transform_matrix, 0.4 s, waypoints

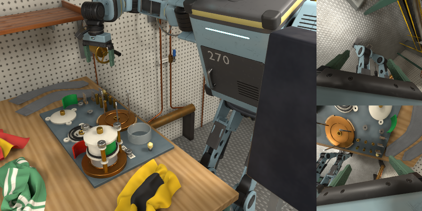R 342 -487 1015, 0 1 -100, 34 -94 -1, 110. L 153 221 708, 8 -29 -95, 37 -88 30, 110. Base. Camera 976 542 1487, -59 -63 -51, -72 69 -3
right matrix: 0.941 0.338 -0.003 0.342 0.338 -0.941 0.007 -0.487 0.000 -0.008 -1.000 1.015; gripper: 0.110
left matrix: 0.925 0.371 0.083 0.153 0.379 -0.878 -0.292 0.221 -0.035 0.302 -0.953 0.708; gripper: 0.110
base: 0.000 0.000 0.000

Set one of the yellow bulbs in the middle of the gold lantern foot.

right matrix: 0.924 0.382 -0.007 0.345 0.382 -0.924 0.002 -0.480 -0.006 -0.004 -1.000 1.010
